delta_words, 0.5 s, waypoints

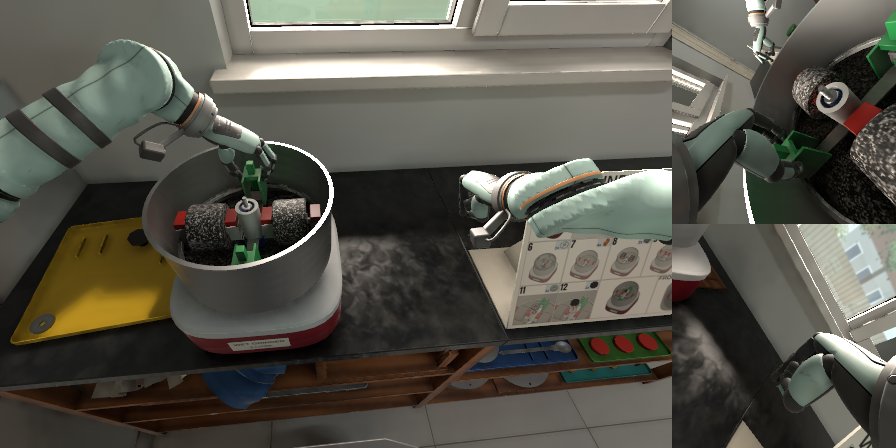R 231 366 356, 11 96 24, -24 -21 95, 0, tips 18 36 68, 15 37 103, 5 36 63. L -145 333 407, 0 99 16, -99 2 -10, 27, tips 12 -20 104, 18 -59 105, 3 -60 105. Base. Camera 564, 1 75 66, 100 -1 0

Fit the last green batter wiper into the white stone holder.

R right 0 tipaway 0t500501500i500502500m500500500 L down 19 close 15t501485496i500510498m500504499 B500500500
